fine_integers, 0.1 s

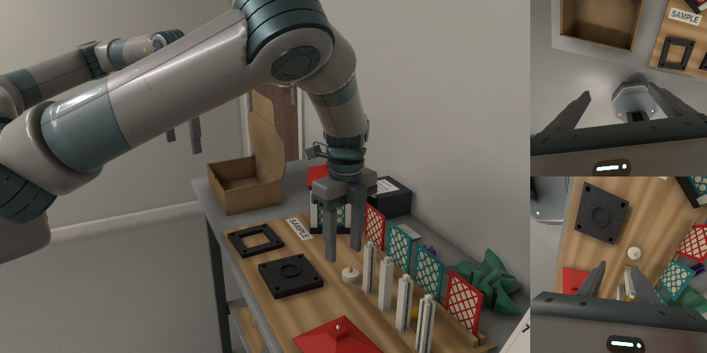R 592 -406 115, -2 0 -100, 99 -13 -1, 57. L 539 121 237, 0 0 -100, 0 -100 0, 128. Base. Camera -9 -923 633, 57 72 -40, 77 -64 -5
59220,-40624,11505,-23570,-20659,219,5653,53913,12096,23709,-31398,6,14,12800,0,0,0

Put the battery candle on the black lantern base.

63007,-39422,7759,-25752,-18021,-30,5652,53847,12091,23695,-31401,7,4,12800,-1,-2,-1
